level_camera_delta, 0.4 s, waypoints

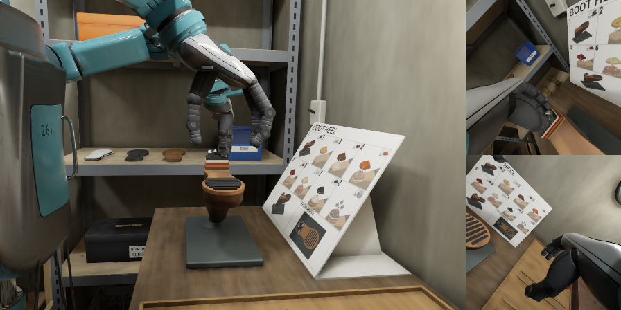R -8 47 483, 0 100 0, 99 0 14, 69, tips 15 5 124, 21 89 126, 4 89 125. L -20 114 819, 0 100 0, -5 0 -100, 8, tips 15 -35 124, 24 -58 125, 6 -57 125. Base. Camera 314, 0 15 99, 100 -2 0

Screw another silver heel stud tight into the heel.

R500500500t501500500i500500500m500499500 L501501502500604501492t501489497i499505498m500504498 B500500500
